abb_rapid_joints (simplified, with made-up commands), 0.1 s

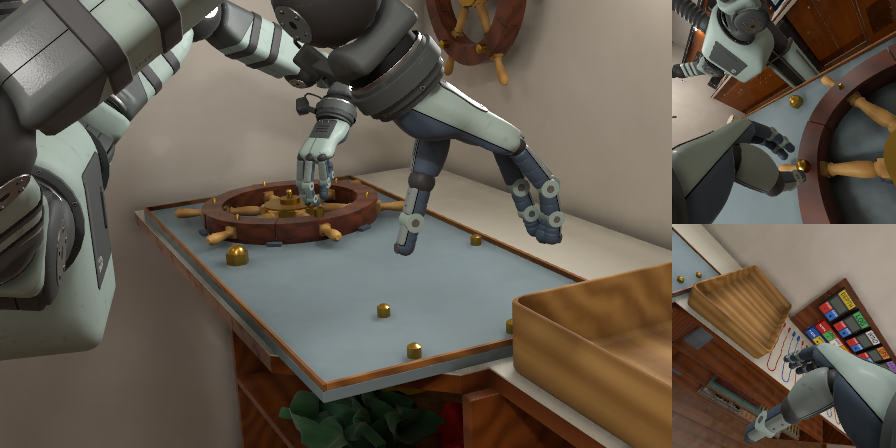R joints 171 65 45 96 83 -19 -68, 441 -411 241, 0 1 -100, 100 7 0, 81, tips 13 -10 103, 18 89 104, 3 90 105, -11 90 102. L joints 140 34 -20 76 -56 -88 -104, 413 388 81, 0 0 -100, 58 82 0, 24, tips 13 -21 105, 20 -57 106, 5 -58 105, -8 -33 53. Torso joints 628. Base. Camera 267 -1051 438, 11 96 -27, 99 -14 -7
T_ROB_R: MoveAbsJ [170.6,65.2,45.4,95.6,83.2,-18.6,-68.2], v10, fine, tool0;
T_ROB_R: g_MoveTo 80.6;
T_ROB_R: Set_thumb [12.5,-10.4,103.3];
T_ROB_R: Set_index [17.7,89.0,104.3];
T_ROB_R: Set_middle [3.3,89.6,105.3];
T_ROB_R: Set_ring [-10.5,89.9,102.2];
T_ROB_L: MoveAbsJ [139.9,34.3,-19.6,76.1,-55.9,-88.4,-104.0], v10, fine, tool0;
T_ROB_L: g_MoveTo 23.7;
T_ROB_L: Set_thumb [12.8,-21.2,104.7];
T_ROB_L: Set_index [19.9,-57.5,105.8];
T_ROB_L: Set_middle [5.2,-57.7,105.3];
T_ROB_L: Set_ring [-8.2,-33.3,52.8];
Set_torso [628.1];
Set_base [0.0,0.0,0.0];

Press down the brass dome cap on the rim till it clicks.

T_ROB_L: MoveAbsJ [140.0,34.4,-19.6,76.1,-55.9,-88.4,-104.0], v10, fine, tool0;
T_ROB_L: g_MoveTo 23.9;
T_ROB_L: Set_thumb [12.9,-20.9,104.7];
T_ROB_L: Set_index [19.5,-57.2,105.7];
T_ROB_L: Set_middle [5.2,-58.2,105.4];
T_ROB_L: Set_ring [-8.3,-33.4,54.5];
Set_base [0.0,-0.1,0.0];
